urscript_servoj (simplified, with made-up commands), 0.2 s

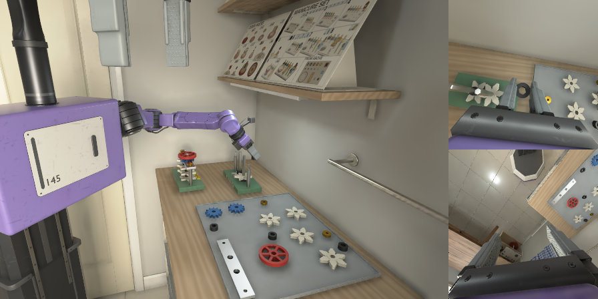R joints 157 -1 16 49 48 -139 66, 508 -166 581, 0 0 -100, 0 100 0, 94. L joints 114 120 68 110 36 70 19, 392 671 190, 49 42 -76, 64 -77 0, 29. Torso joints 834. Base. Camera 702 -416 572, -37 88 -30, 92 39 1
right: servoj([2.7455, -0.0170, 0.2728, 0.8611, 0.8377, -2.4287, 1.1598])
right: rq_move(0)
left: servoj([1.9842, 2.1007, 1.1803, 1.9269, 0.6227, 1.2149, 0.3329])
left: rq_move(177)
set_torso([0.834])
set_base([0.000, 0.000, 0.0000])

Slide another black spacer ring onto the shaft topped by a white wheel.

right: servoj([2.7450, -0.0178, 0.2727, 0.8598, 0.8370, -2.4281, 1.1597])
left: servoj([1.9728, 2.2208, 1.2603, 1.8603, 0.7624, 1.1715, 0.0943])
left: rq_move(253)
set_base([0.000, 0.000, -0.0003])
